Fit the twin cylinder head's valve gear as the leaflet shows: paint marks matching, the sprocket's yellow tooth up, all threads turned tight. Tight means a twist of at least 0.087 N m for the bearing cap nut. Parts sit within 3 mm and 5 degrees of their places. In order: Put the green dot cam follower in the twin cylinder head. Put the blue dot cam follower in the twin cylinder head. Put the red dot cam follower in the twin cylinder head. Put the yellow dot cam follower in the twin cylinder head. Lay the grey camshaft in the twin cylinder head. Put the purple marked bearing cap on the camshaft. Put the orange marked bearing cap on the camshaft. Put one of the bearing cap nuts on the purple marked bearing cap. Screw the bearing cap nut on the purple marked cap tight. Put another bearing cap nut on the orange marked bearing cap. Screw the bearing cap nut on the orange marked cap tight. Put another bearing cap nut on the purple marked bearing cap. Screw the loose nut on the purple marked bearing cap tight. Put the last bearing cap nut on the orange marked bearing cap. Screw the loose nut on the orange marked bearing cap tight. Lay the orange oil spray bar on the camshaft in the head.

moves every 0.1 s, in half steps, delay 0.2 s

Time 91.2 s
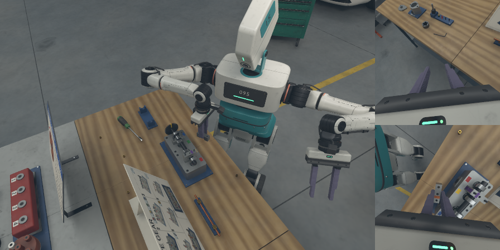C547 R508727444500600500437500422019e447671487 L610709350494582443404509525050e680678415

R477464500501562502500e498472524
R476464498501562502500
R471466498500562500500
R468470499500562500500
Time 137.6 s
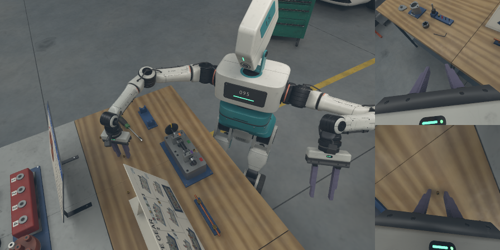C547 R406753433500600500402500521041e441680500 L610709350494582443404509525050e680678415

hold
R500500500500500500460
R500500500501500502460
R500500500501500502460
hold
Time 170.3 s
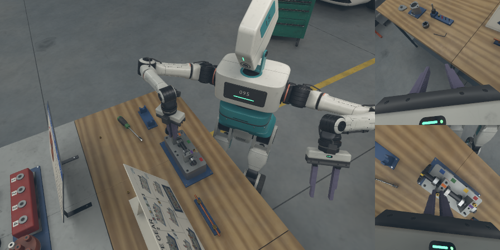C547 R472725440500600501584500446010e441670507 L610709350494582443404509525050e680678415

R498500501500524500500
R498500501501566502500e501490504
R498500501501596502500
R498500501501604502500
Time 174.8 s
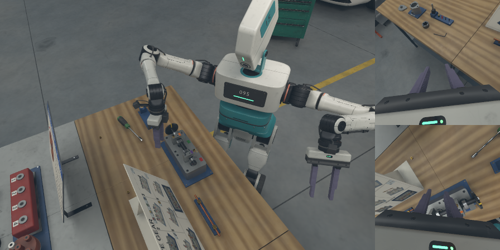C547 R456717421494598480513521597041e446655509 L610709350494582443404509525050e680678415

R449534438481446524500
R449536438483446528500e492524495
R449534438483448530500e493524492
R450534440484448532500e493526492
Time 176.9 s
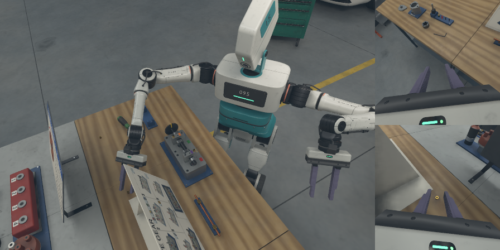C547 R419748380480571432404500528041e441681498 L610709350494582443404510525050e680678415

hold
hold
hold
R500500500500500500460
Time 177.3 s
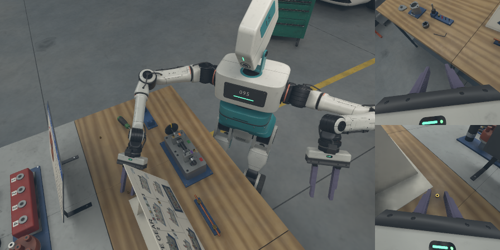C547 R419752380480571432404500529041e441681497 L610709350494582443404510525050e680678415

hold
hold
hold
hold
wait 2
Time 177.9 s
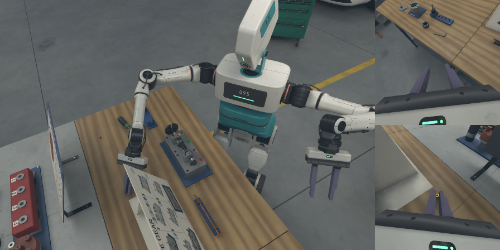C547 R419752380480571432404500529009e441681497 L610709350494582443404510525050e680678415

hold
R500484500
R501466502
R507446508
R518434519
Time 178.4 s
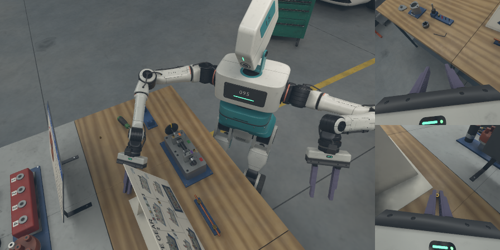C547 R419750380480570432404500529009e441681497 L610709350494582443404510525050e680678415

R535438536
R551448551
R561456558
R567460558502498499500e496484557
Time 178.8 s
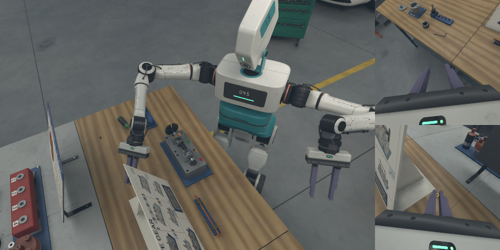C547 R425737386479570432404500529009e440676504 L610709350494582443404509525050e680678415

R573460552502488499500e498486552
R581462544502478499500e499494548
R588464535501468497500e500500539
R594466529501460497500e501502530
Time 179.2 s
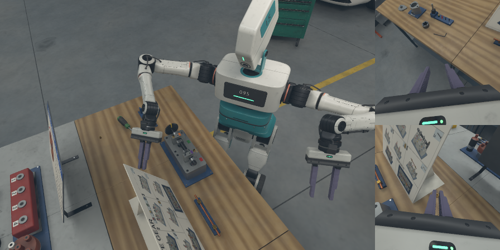C547 R440727398483570431403500523009e439672517 L610709350494582443404509525050e680678415

R597464523500456500500e501498521
R597464523500454500500
R598464523502454499500
R597468523502456499500
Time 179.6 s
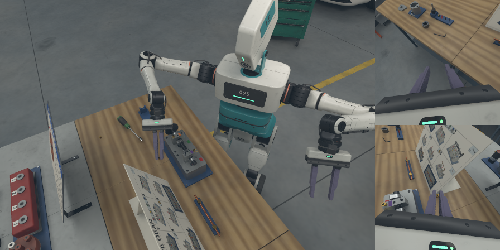C547 R461719404504570429400499494009e439672525 L610709350494582443404509525050e680678415

R594476522499458498500
R585490521499460498500
R557516515500472500500
R526536507500484500500
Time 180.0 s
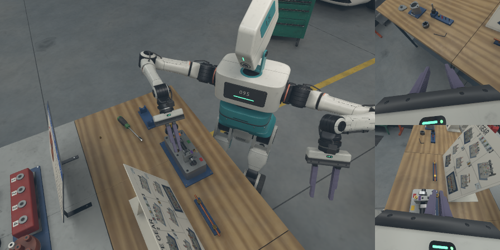C547 R482713409527571434408499462009e440672525 L610709350494582443404509525050e680678415

R508528503499492498500
hold
R500502500
hold
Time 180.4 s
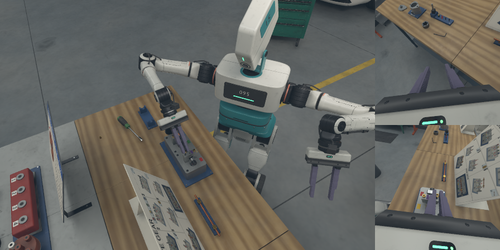C547 R488718411534570438412500452009e439674523 L610709350494582443404510525050e680678415

hold
R500502500
R499506498
R499512498
R499514498
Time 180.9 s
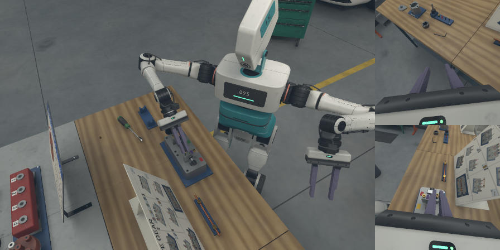C547 R488718411534570438412500452009e439674523 L610709350494582443404510525050e680678415

R500514500
R500514500
R500514500
hold
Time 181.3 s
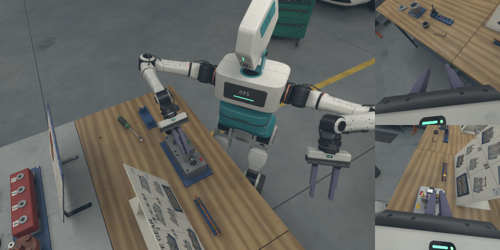C547 R488721411534570437412499452009e439675523 L610709350494582443404509525050e680678415

hold
hold
R502502499502500499517
hold
hold
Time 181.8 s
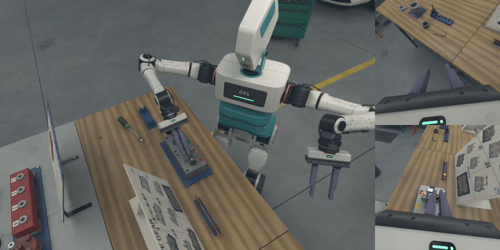C547 R488722411534570438412500452009e439675523 L610709350494582443404510525050e680678415

hold
hold
hold
hold
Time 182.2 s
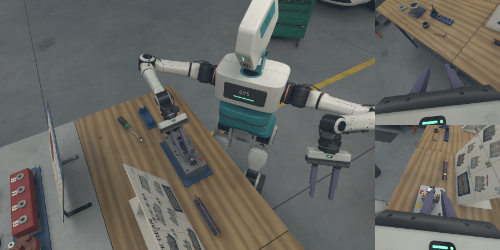C547 R488722411534571438412500452026e439675523 L610709350494582443404510525050e680678415

hold
R501494502507474508500e503484475
R505488507516448513500
R508488505516440515500
R509494507515440516500
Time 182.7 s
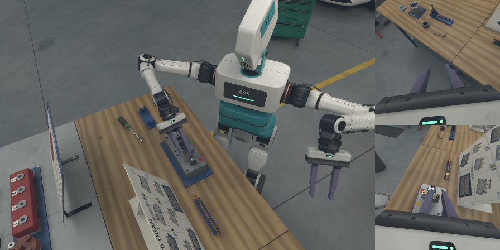C547 R488721411539575446420499440026e439674521 L610709350494582443404510525050e680678415

R505498509513440518500
R503500507510440520500
R500500506508440521500
R498502505507440523500e533476430
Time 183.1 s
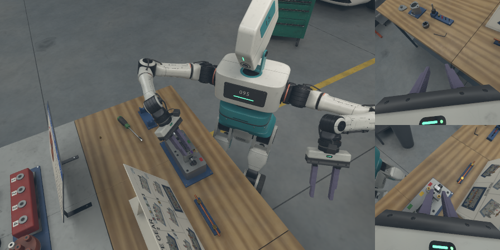C547 R489720413547585476455500410026e442670504 L610709350494582443404510525050e680678415

R497502503502442523500
R496500501500442523500
R496502501498440524500
R496504500496440523500
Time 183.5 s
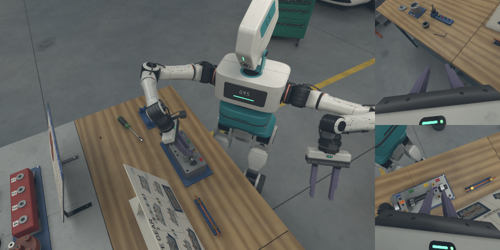C547 R489720414538593500500500400026e448666489 L610709350494582443404510525050e680678415

R495504498491442522500
R495504498489442521500e520482484
R494506496488440519500
R495510493486440518500
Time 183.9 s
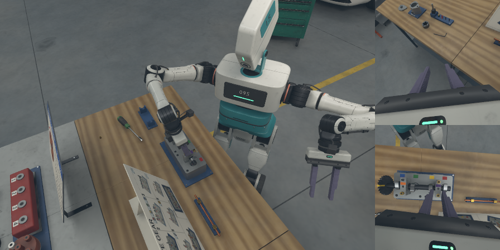C547 R488721414518598509545500411026e454664480 L610709350494582443404510525050e680678415

R495514493484440515500
R496512495483446513500
R497506499490468508500
R500502500497490503500
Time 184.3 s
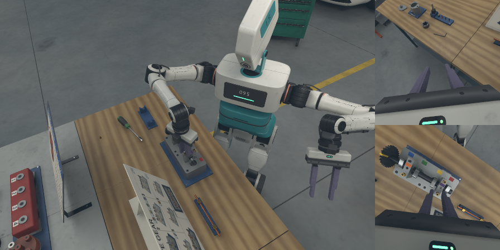C547 R487723412502600503580500441026e455662479 L610709350494582443404509525050e680678415

hold
hold
R500500500500500500474
hold
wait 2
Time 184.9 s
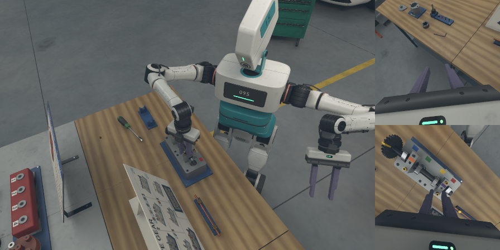C547 R487724412499600500586500449026e454662480 L610709350494582443404510525050e680678415

hold
R500500500
R500500500500508500500
R500500500499544498500
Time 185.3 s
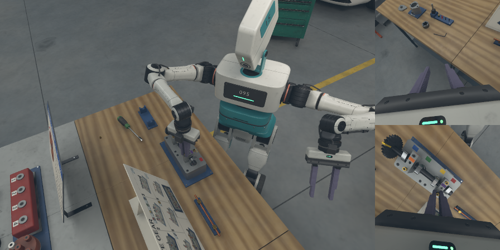C547 R487724412499600500586500449009e455662480 L610709350494582443404510525050e680678415

R500500500499580498500e504484505
R500500500500596500500
R500500500500600500500
R500500500500600500500
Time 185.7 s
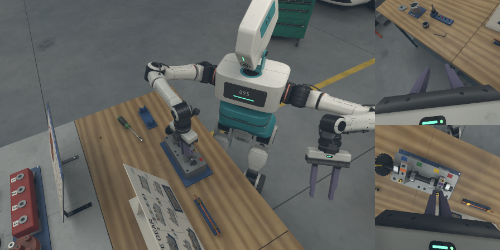C547 R487724412500600500557500418009e455661480 L610709350494582443404510525050e680678415

R500500500500598500500e510480503
R500500500500598500500
R498500501500600500500
R498500501500600500500
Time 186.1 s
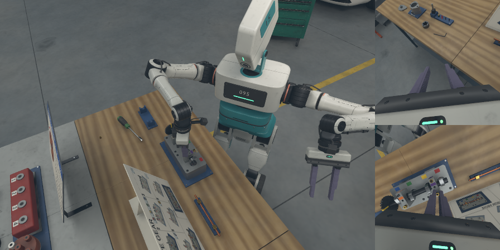C547 R487724412500600500484500401009e456657481 L610709350494582443404510525050e680678415

R498500501500600500500e510478505
R500500500500600500500
R500500500500600500500
R501500502500600500500
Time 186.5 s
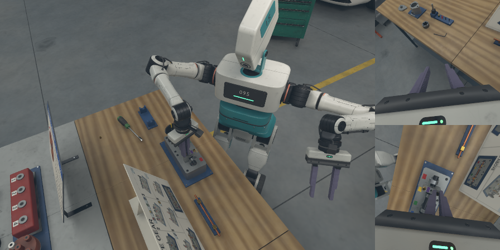C547 R487724412500600500419500441009e458653482 L610709350494582443404509525050e680678415

R501500502500600500500e515476505
R501500502500600500500
R501500502500598500500
R501500502500598500500
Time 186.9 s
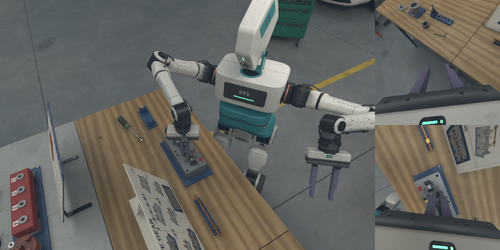C547 R487724412500600499401500515009e461649483 L610709350494582443404510525050e680678415

R501500502500600500500e509490501
R501500502502600499500
R501500502502600499500e501500497
R501500502500600500500
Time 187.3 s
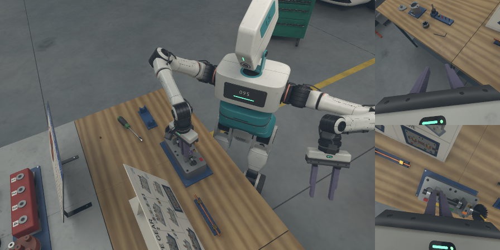C547 R487724412500600499439500579009e463645483 L610709350494582443404509525050e680678415

R500500500500600500500e498500501
R500500500500598500500e497504499
R500500500500598500500e497504499
R500500500500600500500
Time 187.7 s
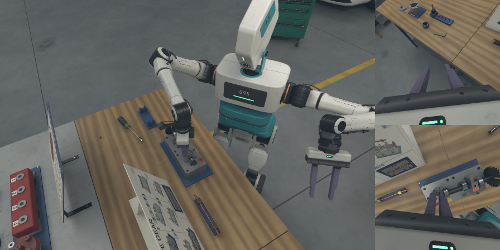C547 R487724412499600500512500599009e464645483 L610709350494582443404510525050e680678415

R500500500499594498500
R500500500500558500500
hold
hold
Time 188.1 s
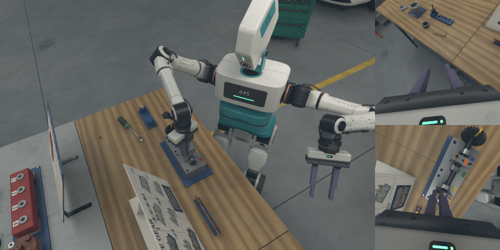C547 R487724412500600500573500568009e465643483 L610709350494582443404509525050e680678415

hold
R500500500500500500510
R500500500500500500509
hold
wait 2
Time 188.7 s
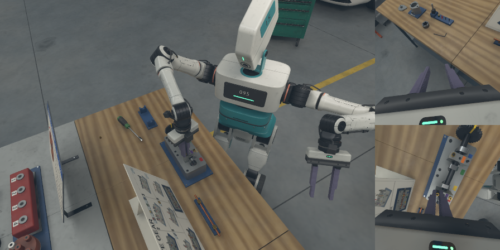C547 R487724412500600500576500565009e466643483 L610709350494582443404510525050e680678415

hold
R500500500500474500500
R500500500500430500500
R500500500500402500500
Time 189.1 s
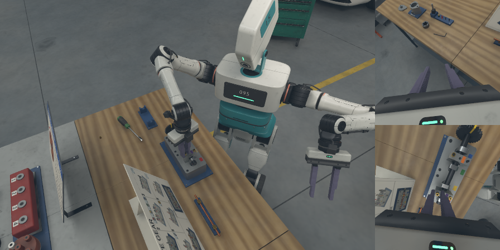C547 R487724412500600500574500568018e466643483 L610709350494582443404509525050e680678415

R500500500500394500500
R500500500500392500500
R500502500500392500500
R500502500500392500500e490518497
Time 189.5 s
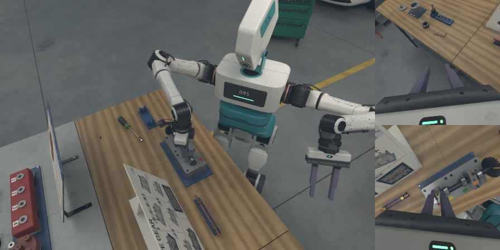C547 R487724412500600500508500600018e462648483 L610709350494582443404509525050e680678415

R500500500500392500500
R502498499500392500500
R502500499500392500500
R500502500500392500500
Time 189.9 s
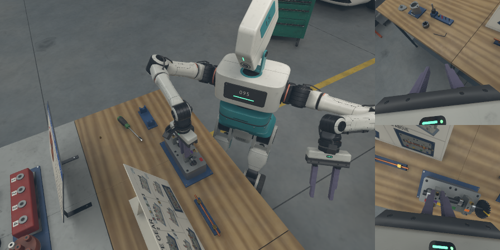C547 R487724412500600500432500573018e459652482 L610709350494582443404509525050e680678415

R500500500500392500500e491514499
R500500500500392500500
R500500500500392500500
R500500500500392500500
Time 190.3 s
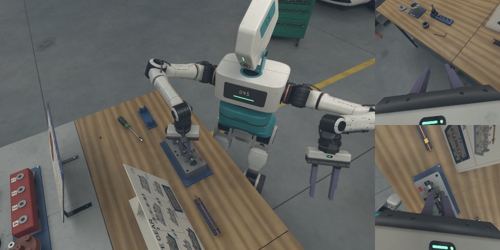C547 R487724412500600500400500498018e457657481 L610709350494582443404510525050e680678415

R500500500500392500500
R500502500500392500500e497512497
R500500500500394500500
R500500500500394500500
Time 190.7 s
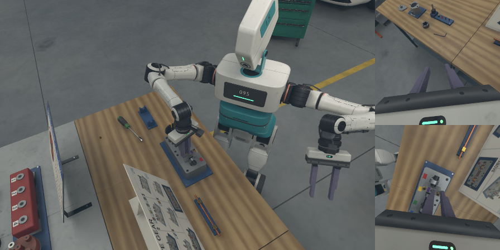C547 R487724412500600500435499424018e455661480 L610709350494582443404510525050e680678415

R500500500500392500500
R500500500500392500500e497510497
R500500500500392500500
R500500500501392502500
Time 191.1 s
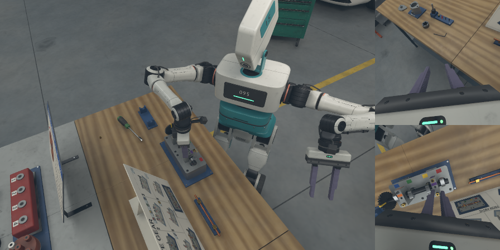C547 R487724412500600499512499401018e454665479 L610709350494582443404509525050e680678415

R500502500501392502500
R502500499500416500500
R501500502500462500500
R500500500500492500500
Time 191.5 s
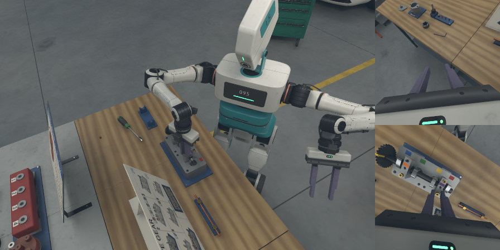C547 R487724412500600499580500440018e453668479 L610709350494582443404510525050e680678415

hold
R500500500500500500482
hold
hold
hold
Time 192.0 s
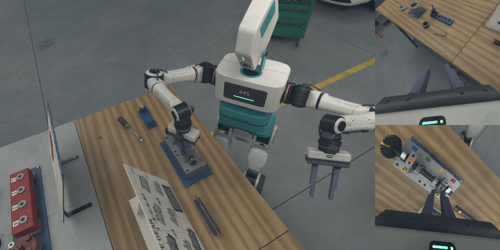C547 R487724412500600500586500448018e453668478 L610709350494582443404509525050e680678415

hold
hold
R502500499500526500500e504490500
R502500499500570500500
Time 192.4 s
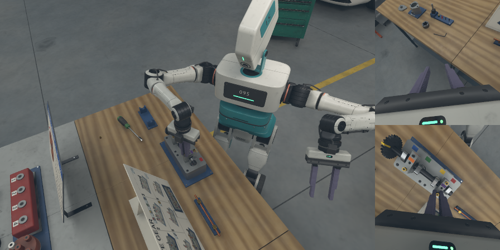C547 R487724412500600499586500448009e453668479 L610709350494582443404510525050e680678415

R502500499500598500500
R502500499500606500500
R500500500500608500500e502484506
R500500500499608498500
